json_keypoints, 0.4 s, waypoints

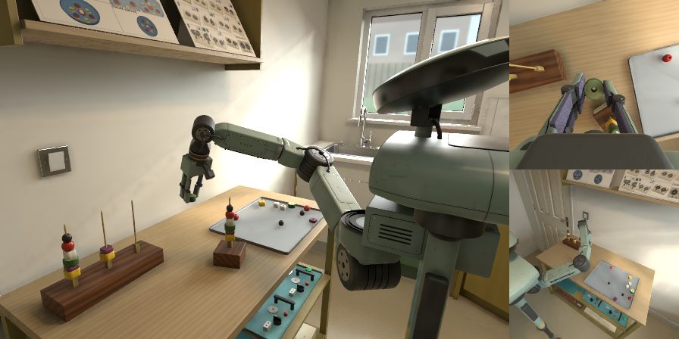R 819 -62 218, 35 -9 -93, -25 -97 0, 31. Base. Camera 131 656 574, 50 -82 -27, -85 -52 1
{"arm": {"points": [776.5, -51.7, 329.8, 824.8, -37.4, 217.9, 812.2, -87.0, 217.8]}, "base": [0.0, 0.0, 0.000]}

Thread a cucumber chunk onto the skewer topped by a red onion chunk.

{"arm": {"points": [800.7, 39.9, 353.4, 847.8, 56.7, 241.7, 840.5, 9.4, 241.8]}}
